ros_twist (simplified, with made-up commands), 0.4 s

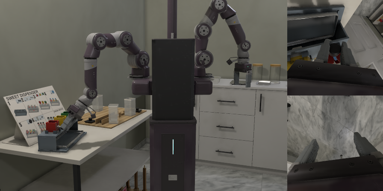R 53 -417 299, 0 0 -100, 92 40 0, 94. L -216 564 116, -31 56 -76, -89 10 44, 31. Base. Camera -1833 105 592, 98 3 -19, 3 -100 -1

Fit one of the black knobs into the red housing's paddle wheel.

right_twist: {linear: {x: 0.000, y: 0.000, z: 0.000}, angular: {x: 0.00, y: 0.00, z: 0.00}}
right_gripper: {position: 0.094}
left_twist: {linear: {x: 0.000, y: 0.018, z: 0.000}, angular: {x: 0.00, y: 0.00, z: -0.01}}
left_gripper: {position: 0.022}
cmd_vel: {linear: {x: 0.000, y: 0.000}, angular: {z: 0.000}}
